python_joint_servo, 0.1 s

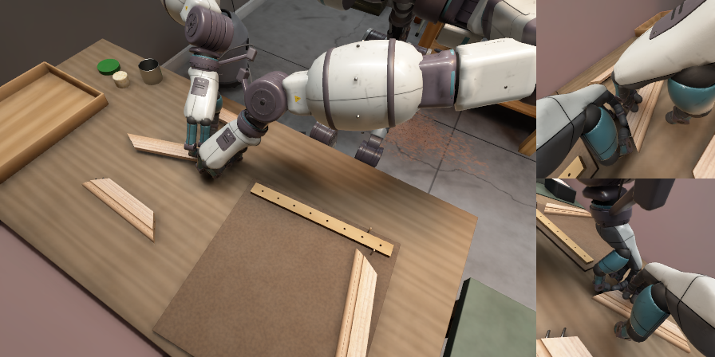R joints 138 65 -105 122 61 -52 49, 724 -223 37, 11 3 -99, 94 32 12, 52, tips 21 22 153, 29 94 155, 6 94 154. L joints 145 17 -116 97 83 -45 67, 750 -158 6, -18 -11 -98, -91 39 12, 0, tips 24 -45 133, 30 -70 136, 9 -55 79. Torso joints 293. Base. Camera 1097 162 640, -49 -28 -83, -53 85 3
right.servo_j([2.411, 1.140, -1.825, 2.125, 1.068, -0.909, 0.859])
right.gripper.move(0.052)
right.move_thumb(0.021, 0.022, 0.153)
right.move_index(0.029, 0.094, 0.155)
right.move_middle(0.006, 0.094, 0.154)
left.servo_j([2.532, 0.291, -2.021, 1.697, 1.450, -0.783, 1.175])
left.gripper.move(0.000)
left.move_thumb(0.024, -0.045, 0.133)
left.move_index(0.030, -0.070, 0.136)
left.move_middle(0.009, -0.055, 0.079)
torso.move(0.293)
base.move(0.000, 0.000, 0.000)

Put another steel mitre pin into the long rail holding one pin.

right.servo_j([2.394, 1.112, -1.851, 2.088, 1.117, -0.930, 0.827])
right.move_index(0.030, 0.094, 0.155)
right.move_middle(0.005, 0.095, 0.156)
left.servo_j([2.526, 0.284, -2.020, 1.682, 1.459, -0.784, 1.161])
left.gripper.move(0.010)
left.move_thumb(0.024, -0.036, 0.133)
left.move_index(0.027, -0.080, 0.135)
left.move_middle(0.009, -0.056, 0.088)
torso.move(0.292)
